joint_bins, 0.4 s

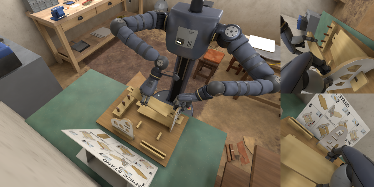R joints 101 19 -109 106 58 -80 94, 538 -30 1000, 0 -11 -99, 100 -5 1, 63, tips 15 8 125, 24 87 125, 6 87 125, -10 40 59, -20 37 55. L joints 55 57 -61 116 82 -51 -53, 512 148 986, 48 -5 -87, 6 100 -2, 2, tips 15 -38 124, 24 -56 125, 7 -56 125, -10 -41 57, -21 -38 54. Torso joints 726. Base. Camera 980 189 1653, -54 -33 -77, -51 86 -1

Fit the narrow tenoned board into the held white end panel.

116 139 129 134 112 145 141 129 128 128 128 128 128 128 128 128 128 128 128 128 128 128 128 128 128 128 128 128 128 128 0 128 128 128 128 128 128 128 128 128 128 128 128 128 128 128 128 128 128 128
